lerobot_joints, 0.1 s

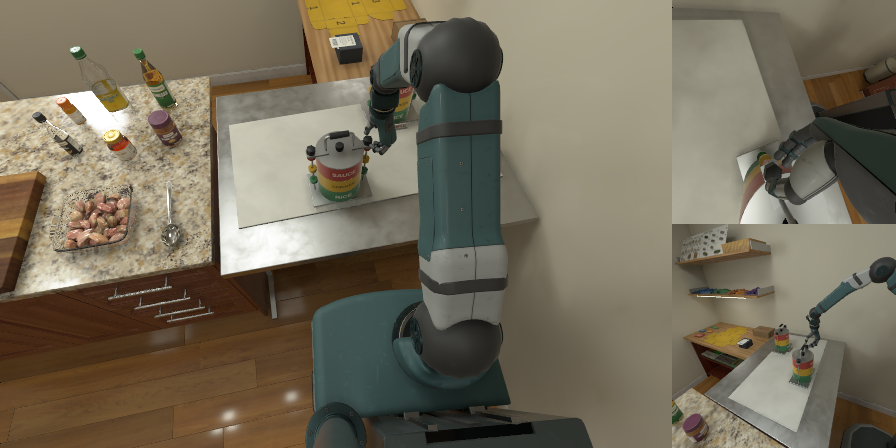R joints -1 46 89 46 144, 645 16 240, 48 36 -80, -64 -48 -60, 26, tips 15 26 124, 24 67 126, 6 67 125. Torso joints 881. Base. Head -4 62. Camera 4 168 934, 46 -3 -88, -7 -100 0
{"j1.pos": -0.8, "j2.pos": 45.6, "j3.pos": 88.7, "j4.pos": 45.7, "j5.pos": 143.6, "grip.pos": 27, "thumb_x.pos": 15.1, "thumb_y.pos": 26.5, "thumb_z.pos": 124.1, "index_x.pos": 24.0, "index_y.pos": 67.4, "index_z.pos": 125.7, "middle_x.pos": 6.4, "middle_y.pos": 67.2, "middle_z.pos": 125.3, "t1.pos": 881.4, "forward.pos": 0.0, "left.pos": 0.0, "turn_left.pos": 0.0, "pan.pos": -4.3, "tilt.pos": 62.2}

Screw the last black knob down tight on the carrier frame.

{"j1.pos": 0.6, "j2.pos": 46.6, "j3.pos": 86.6, "j4.pos": 46.7, "j5.pos": 121.9, "grip.pos": 25, "thumb_x.pos": 15.2, "thumb_y.pos": 28.9, "thumb_z.pos": 124.2, "index_x.pos": 24.0, "index_y.pos": 64.5, "index_z.pos": 125.8, "middle_x.pos": 6.4, "middle_y.pos": 64.8, "middle_z.pos": 125.4, "t1.pos": 881.4, "forward.pos": -0.1, "left.pos": 0.0, "turn_left.pos": 0.0, "pan.pos": -4.2, "tilt.pos": 62.2}
